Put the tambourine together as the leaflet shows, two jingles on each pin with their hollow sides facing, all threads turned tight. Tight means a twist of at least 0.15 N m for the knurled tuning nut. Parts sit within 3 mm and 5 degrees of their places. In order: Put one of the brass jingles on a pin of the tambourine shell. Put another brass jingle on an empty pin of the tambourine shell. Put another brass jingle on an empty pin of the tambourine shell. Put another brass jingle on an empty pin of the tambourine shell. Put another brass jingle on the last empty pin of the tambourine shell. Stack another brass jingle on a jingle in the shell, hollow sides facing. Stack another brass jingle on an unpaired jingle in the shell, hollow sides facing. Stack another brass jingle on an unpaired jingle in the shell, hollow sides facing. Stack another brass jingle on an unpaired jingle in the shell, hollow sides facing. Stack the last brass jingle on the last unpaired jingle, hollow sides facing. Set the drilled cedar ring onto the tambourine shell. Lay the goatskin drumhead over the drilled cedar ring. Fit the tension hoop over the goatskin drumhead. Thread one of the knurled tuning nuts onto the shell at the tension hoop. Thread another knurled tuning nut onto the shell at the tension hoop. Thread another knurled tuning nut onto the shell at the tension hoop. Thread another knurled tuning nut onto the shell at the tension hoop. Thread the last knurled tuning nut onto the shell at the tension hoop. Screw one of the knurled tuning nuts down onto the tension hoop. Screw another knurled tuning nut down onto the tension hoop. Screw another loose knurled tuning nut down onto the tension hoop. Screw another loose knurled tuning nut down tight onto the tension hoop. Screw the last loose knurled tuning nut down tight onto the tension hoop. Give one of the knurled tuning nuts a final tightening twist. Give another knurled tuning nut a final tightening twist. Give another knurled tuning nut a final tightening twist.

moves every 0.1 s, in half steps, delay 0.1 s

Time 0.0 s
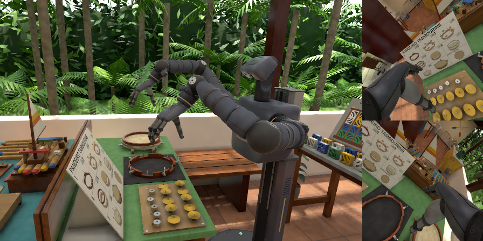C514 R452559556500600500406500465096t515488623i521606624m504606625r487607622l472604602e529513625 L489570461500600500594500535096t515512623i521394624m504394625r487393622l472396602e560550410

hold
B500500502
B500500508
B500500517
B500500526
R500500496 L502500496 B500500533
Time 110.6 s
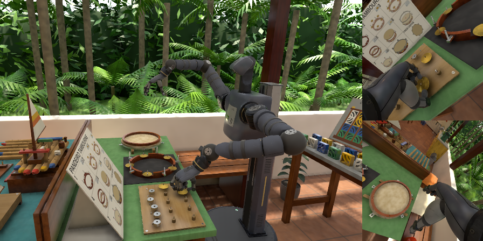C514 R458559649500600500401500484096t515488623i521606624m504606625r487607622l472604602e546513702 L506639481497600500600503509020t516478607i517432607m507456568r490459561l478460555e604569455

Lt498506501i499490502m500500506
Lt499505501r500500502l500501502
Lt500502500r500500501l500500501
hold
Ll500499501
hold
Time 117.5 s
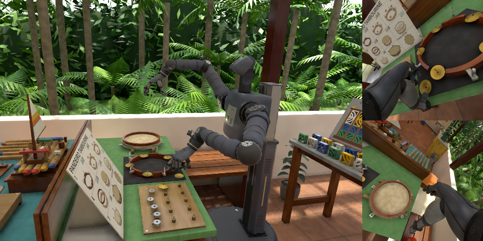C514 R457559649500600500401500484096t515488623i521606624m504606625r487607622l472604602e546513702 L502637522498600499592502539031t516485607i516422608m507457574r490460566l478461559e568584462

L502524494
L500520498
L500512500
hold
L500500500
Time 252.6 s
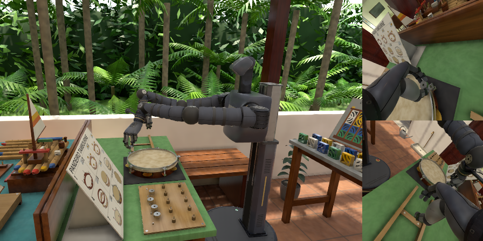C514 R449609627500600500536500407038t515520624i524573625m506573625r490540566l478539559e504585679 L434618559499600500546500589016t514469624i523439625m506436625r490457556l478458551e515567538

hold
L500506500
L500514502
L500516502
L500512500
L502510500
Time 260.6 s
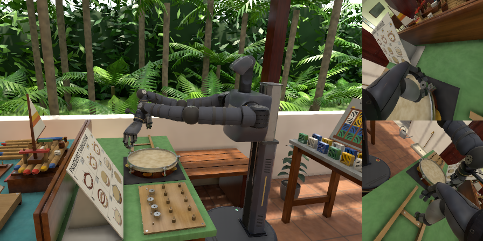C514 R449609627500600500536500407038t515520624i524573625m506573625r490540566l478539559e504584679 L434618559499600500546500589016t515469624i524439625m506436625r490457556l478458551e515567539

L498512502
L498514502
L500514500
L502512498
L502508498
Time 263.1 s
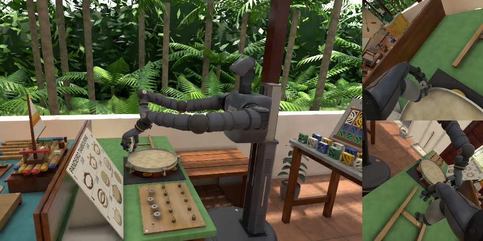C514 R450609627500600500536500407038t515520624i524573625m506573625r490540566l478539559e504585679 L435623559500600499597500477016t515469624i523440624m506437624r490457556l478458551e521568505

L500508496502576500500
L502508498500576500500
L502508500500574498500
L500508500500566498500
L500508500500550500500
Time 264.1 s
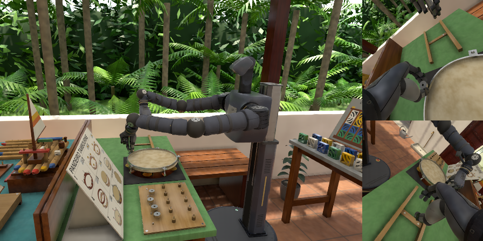C514 R449609627500600500536500407038t515520624i524573625m506573625r490540566l478539559e504585679 L435623559499600500547500412016t515469624i523440624m506437624r490457556l478458551e519576514

L500486500
L500476500500492500500
L500478500500476500500t499491498i500503500m500505499e509486470
L500490500500458500500e514486459
L498494500500442500500e516482457
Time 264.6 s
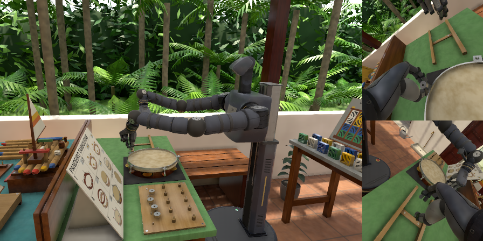C514 R449609627500600500536500407038t515520624i524573625m506573625r490540566l478539559e504585679 L435619559500600500558500418016t514469624i524439625m506436625r490457556l478458551e520574511

L498496500500436500500t500490497i499504498m500507497
L498498502500432500500t501488496i499505498
L498498502502432500500t501486496m500508497e502464490
L498496502502432500500i499505498
L498496502500432500500
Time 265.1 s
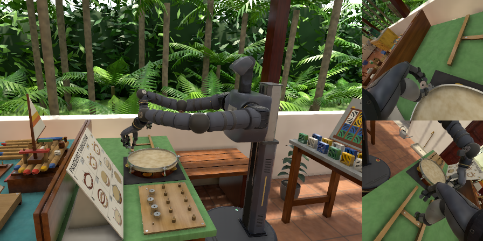C514 R449609627500600500536500407038t515520624i524573625m506573625r490540566l478539559e504585679 L434619559500600500594500466016t514468624i524440625m506436625r490457556l478458551e522567504

L498498504500432500500m500508496
L498498502500430500500
L498498502500430500500
L498496502500432500500e483490555
L498496502500432500500
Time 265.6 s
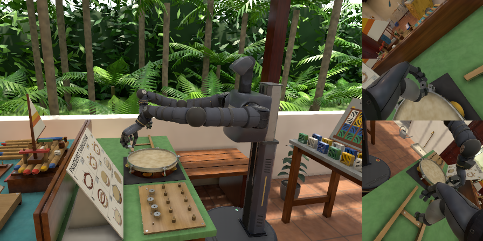C514 R449609627500600500536500407038t515520624i524573625m506573625r490540566l478539559e504585679 L433618559500600500596500530016t514468624i523440624m506436624r490457556l478458551e519562512

L498498502500432500500
L498500502500434500500t502486495
L500498502500438500500t502488496i499504499m500507498
L500498502500446500500t501491497i499503499m500506498
L500500500500460500500
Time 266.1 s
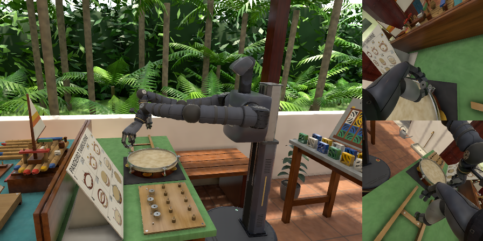C514 R449609627500600500536500407038t515520624i524573625m506573625r490540566l478539559e504585679 L433618560500600500561500579016t515468624i523439625m507436625r490457556l478458551e515563531

L500502500500472500500
L500504500498484500500t501491498
hold
hold
L500500498500500500500
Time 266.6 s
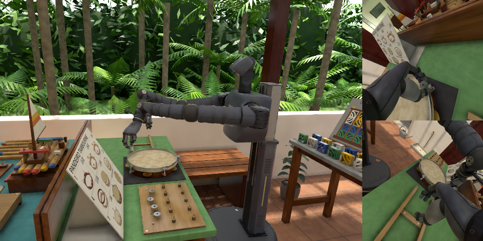C514 R449609627500600500536500407038t515520624i524573625m506573625r490540566l478539559e504585679 L433618560500600500545500589016t515469624i523439624m507436624r490457556l478458551e515565542

hold
hold
L500500502
hold
hold
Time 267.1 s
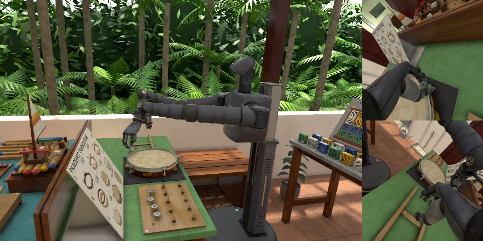C514 R449609627500600500536500407038t515520624i524573625m506573625r490540566l478539559e504585679 L433618560500600500545500589016t515469624i523439624m507436624r490457556l478458551e515565542

hold
L502504500
L502510502
L502514502
L500514500
L500510498
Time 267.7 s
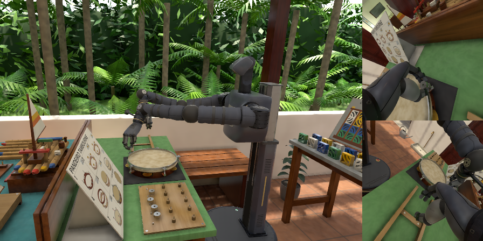C514 R449609627500600500536500407038t515520624i524573625m506573625r490540566l478539559e504585679 L433621560500600500545500589016t515469624i523439624m507436624r490457556l478458551e515566542

L500508500
L500508500
L502508500
L500506500
L500506500
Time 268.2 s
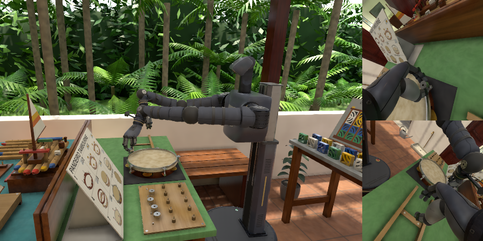C514 R449609627500600500536500407038t515520624i524573625m506573625r490540566l478539559e504585679 L433623560500600500545500589016t515469624i523439624m507436624r490457556l478458551e515568542

hold
Lt500488496
Lt500486496i500504499m499507498
Lt500485496i500505499
hold
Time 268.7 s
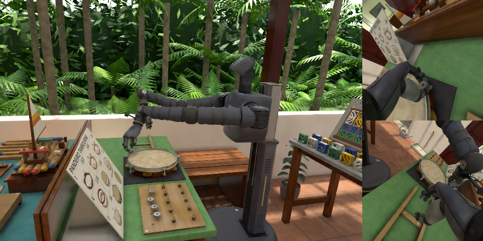C514 R449609627500600500536500407038t515520624i524573625m506573625r490540566l478539559e504585679 L433623560499600500545501589016t515468624i524439625m506436624r490457556l478458551e515568543

L500500498m500508497
L500496498
L500494496
Lt500491497i499503499m500506498
L500498498
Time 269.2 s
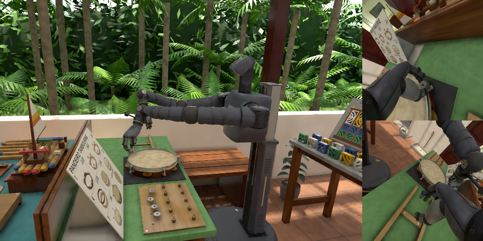C514 R449609627500600500536500407038t515520624i524573625m506573625r490540566l478539559e504585679 L433622559500600500545500589016t515468624i524439625m506436624r490457556l478458551e515567542

L500502500
L500504500
L502504500
L502504500
L500504500
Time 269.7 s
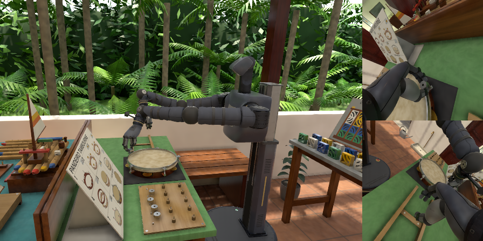C514 R449609627500600500536500407038t515520624i524573625m506573625r490540566l478539559e504585679 L433623559500600500545500589016t515469624i524439625m506436625r490457556l478458551e515568542

hold
Lt500490497
Lt500491497
hold
hold
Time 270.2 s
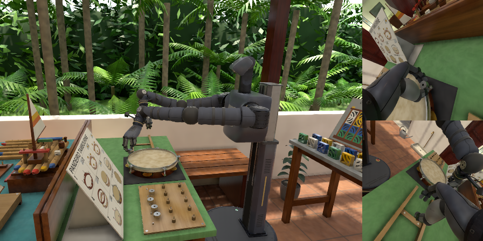C514 R449609627500600500536500407038t515520624i524573625m506573625r490540566l478539559e504585679 L433624559500600500545500589016t515469624i524439625m506436625r490457556l478458551e515568542

L500502500
L502506500500502500500
L502504500500512500500e497512478
L502502500500524500500t500489498i499504499
L502502500502544500500t500488496i499505498m500507497
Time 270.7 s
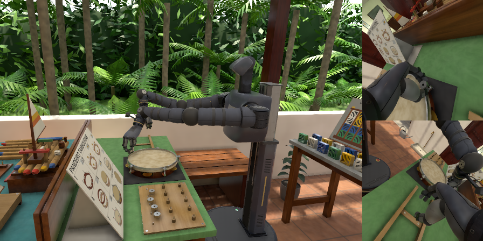C514 R449609627500600500536500407038t515520624i524573625m506573625r490540566l478539559e504585679 L433624560500600500553501585016t515468624i524439625m506436624r490457556l478458551e515569537

L502502500502564500500t500486496i499506498m500508497
L502502500500584498500
L502502500500598498500e523498397
L502504500502606500500
L502502498502606500500
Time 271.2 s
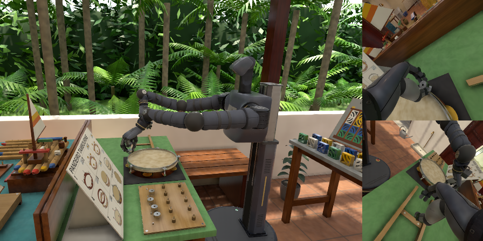C514 R449609627500600500536500407038t515520624i524573625m506573625r490540566l478539559e504585679 L433624560500600500595500531015t515468624i524439625m506436624r490457556l478458551e518569517

L502502498502596500500e520510447
L500502498500584500500
L500502498500578500500
L500504498502578500500
L500504498502578500500
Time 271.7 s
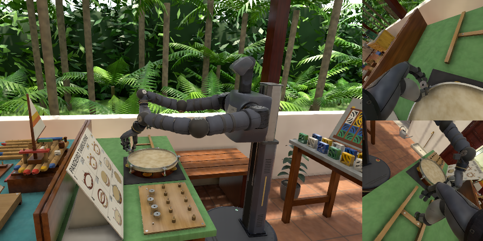C514 R449609627500600500536500407038t515520624i524573625m506573625r490540566l478539559e504585679 L434624559501600500586499450015t516468624i524439625m506436624r490457556l478458551e522573505

L500502498500572500500
L498502500500564500500
L500502500500546500500
L500502500500522500500t498485495
hold
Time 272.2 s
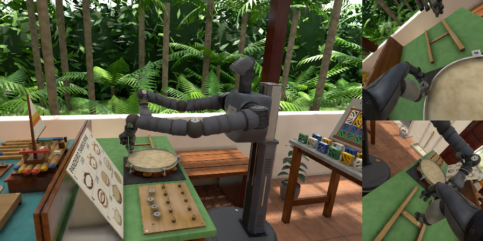C514 R449609627500600500536500407038t515520624i524573625m506573625r490540566l478539559e504585679 L434624559500600500547500412015t516469624i524440625m506437624r490457556l478458551e518577517

hold
Lt499489497i499504499m500505499
Lt500496499i500501499m500502499
Lt500501500i500499500m500499500
Lt500502500i500498500m500498500
Lt500503500i500497500m500497500
L500502500t500504500i500496500m500496500
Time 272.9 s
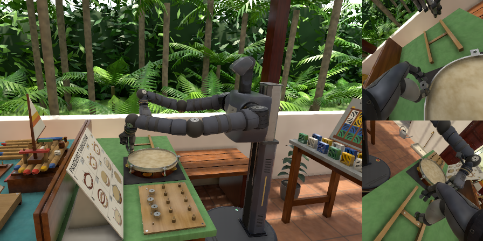C514 R449609627500600500536500407038t515520624i524573625m506573625r490540566l478539559e504585679 L434624559500600500547500412019t516471624i524438625m506435624r490457556l478458551e518577517

Lt500509500i500490501m500492501r500501502l500502504
Li500490501r500502506l500501503
Lt499505500r500502506l501502505
Lm500498500r500500502l501500503
Lr500501503l500500503
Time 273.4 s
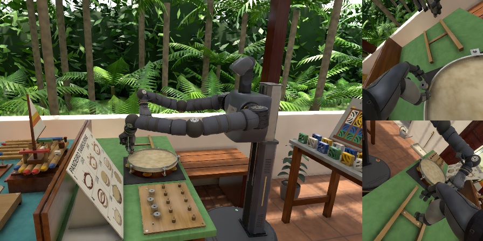C514 R449609627500600500536500407038t515520624i524573625m506573625r490540566l478539559e504585679 L434625559500600500547500412038t516480624i524427626m507427625r490459561l478460555e518577517

Lr500501503l500500502
L500496500
L500482500r500500502l500500501
L502466496500498500500l500500501
L511464474500492500500
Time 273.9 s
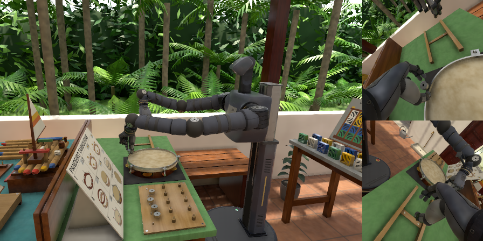C514 R449609627500600500536500407038t515520624i524573625m506573625r490540566l478539559e504585679 L434622559500600500547500412040t515481624i524426626m507426625r490460565l478460558e518575516

L522472449500484500500l501501501e526492423
L532486421500476500500e541496400
L538496404500470500500e557500391
L543502398500468500500e563504397
L543502398502468500500e564502409
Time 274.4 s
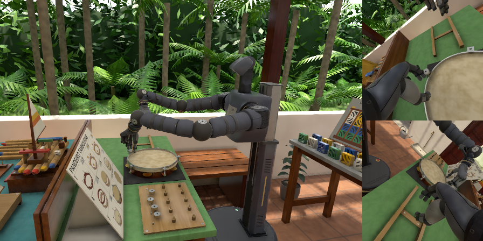C514 R449609627500600500536500407038t515520624i524573625m506573625r490540566l478539559e504585679 L440617543500600500562500421040t515480624i524426626m507426625r490460566l479461559e527574496

L543502398502468500500e566498419
L543500398500468498500e567494429
L541500400500470498500e567496439
L541500400500470500500e567494445
L541502398500468500500
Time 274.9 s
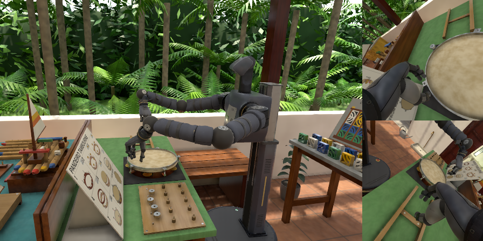C514 R449609627500600500536500407038t515520624i524573625m506573625r490540566l478539559e504585679 L452617515500600500582500443040t515481624i524426626m507426625r490460566l479461559e545574474

L543502398500468500500
L543502398500468498500
L541502398500468498500
L541500400498468500500
L541500400498468500500e555490477
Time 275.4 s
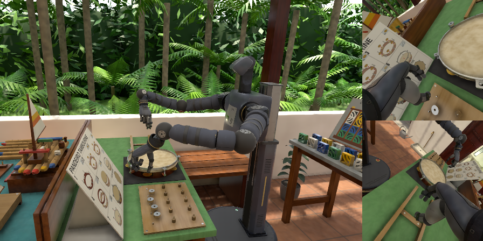C514 R449609627500600500536500407038t515520624i524573625m506573625r490540566l478539559e504585679 L463618487500600501596500471040t515481624i524426626m507426625r490460566l479461559e563573463

L541500398500468500500e553490480
L541500398500468500500e549492484
L543502398500470500500e547492486
L543504398500468500500
L541506402500466500500
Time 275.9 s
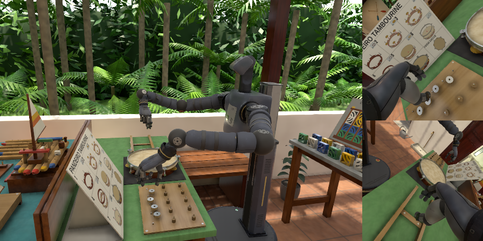C514 R449609627500600500536500407038t515520624i524573625m506573625r490540566l478539559e504584679 L474618459500600500600500501040t515481624i524426626m507426625r490460566l479461559e578570457

L536512410498468500500
L525536437498480498500
L513556471
L504552490500500500500
L500534498
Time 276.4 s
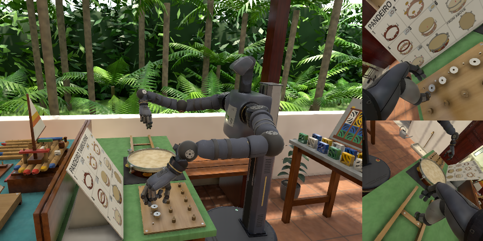C514 R449609627500600500536500407038t515520624i524573625m506573625r490540566l478539559e504585679 L482626439500600500597500523040t515481624i524426626m507426625r490460566l479461559e584572456

L500518502
hold
hold
hold
L500500500
hold
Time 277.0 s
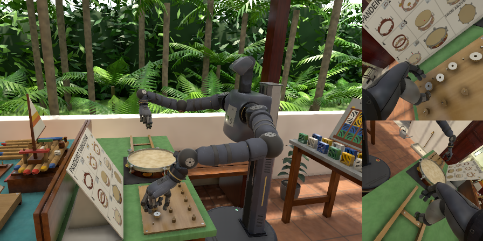C514 R449609627500600500536500407038t515520624i524573625m506573625r490540566l478539559e504585679 L482631439500600500597500522040t515481624i524426626m507426625r490460566l479461559e584573456

hold
L500512502
L500522502
L500524502
L500520500
L500514500
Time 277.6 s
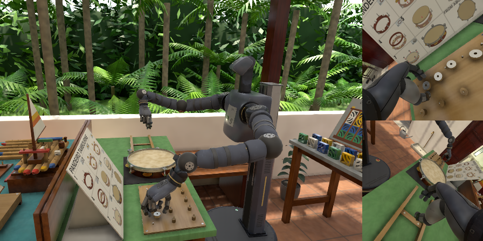C514 R449609627500600500536500407038t515520624i524573625m506573625r490540566l478539559e504585679 L482635439500600500597500522040t515481624i524426626m507426625r490460566l479461559e584574456

hold
hold
L502500500
hold
hold
hold
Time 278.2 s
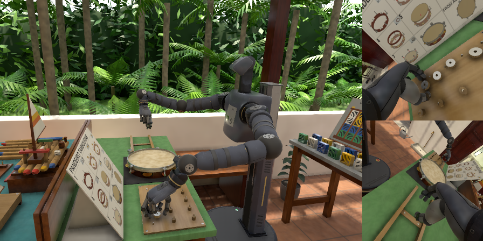C514 R449609627500600500536500407038t515520624i524573625m506573625r490540566l478539559e504585679 L482636439500600500597500522040t515481624i524426626m507426625r490460566l479461559e584574456

Lt500492500i500509500m500508500
Lt500488500i500513500m500512500
Lt500489500i500513500m500512500
Lt500496500i500507500m500505500
Lt500500499i499502499m500500499
Lt501492497i499504498m500502498r500499499l500500499
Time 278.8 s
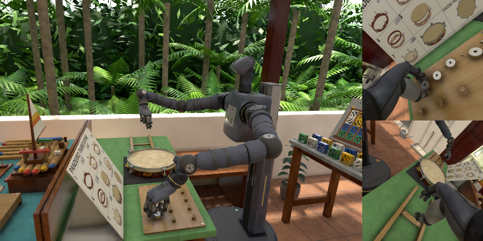C514 R449609627500600500536500407038t515520624i524573625m506573625r490540566l478539559e504585679 L482636439500600500597500522019t515472625i524438626m507437626r490460566l479461559e584574457

Lt502485496i499506498m499506498r500500497l500500497
Lt502485496i499507498m499506498
Li499508498r500500497l501499497
Li498510497m500507497r500500497
Lt501486496r500500497l501499498
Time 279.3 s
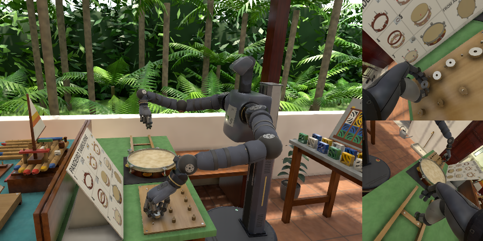C514 R449609627500600500536500407038t515520624i524573625m506573625r490540566l478539559e504585679 L482636439500600500597500522017t515470624i524438626m506438625r490460563l479461556e584574457

Lr500500497l500500498
Lt502485496l500500498
L500490500r500499497l500500498
L500476500l500499498
L500452500
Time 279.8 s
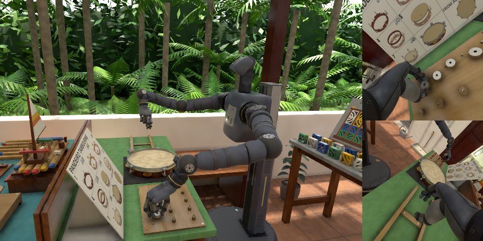C514 R449609627500600500536500407038t515520624i524573625m506573625r490540566l478539559e504585679 L482635439500600500597500522017t515470624i524438626m506438625r491460558l479460553e584574456

L500424502r499499499l500499499
L499416520500498500500
L496432552500492500500e504476496
L492458584500488500500t501485496r500498499
L489482602500486500500t501484495
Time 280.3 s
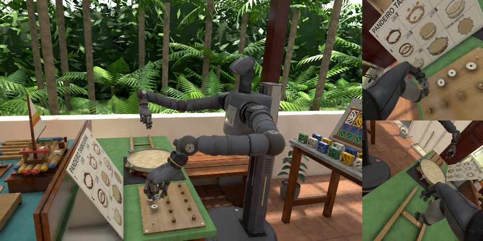C514 R449609627500600500536500407038t515520624i524573625m506573625r490540566l478539559e504585679 L482619445500600500597500525017t515470624i524438626m506438625r490459557l478459551e585570456

L489496610500484498500
L489500612500484498500
L489500614500484500500
L489500612502484500500
L489500612502484500500
